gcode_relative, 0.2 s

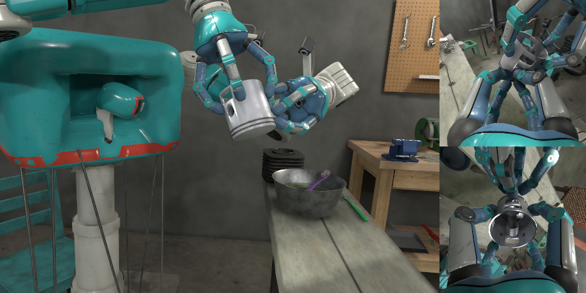R 549 21 297, 51 0 -86, 60 -71 36, 54, tips 0 -37 122, 37 0 122, 0 30 122, -30 0 122. L 566 74 274, 15 -97 -20, -69 -24 68, 9, tips 0 11 123, 11 0 123, 0 -12 123, -11 0 123. Camera 888 -312 331, -74 64 -21, 65 76 4

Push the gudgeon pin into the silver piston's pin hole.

T1 G91 G1 X0.0 Y0.0 Z0.0 A0.0 B0.0 C0.0 S38.9
T2 G91 G1 X-0.6 Y-4.0 Z0.0 A0.0 B0.0 C0.0 S9.3
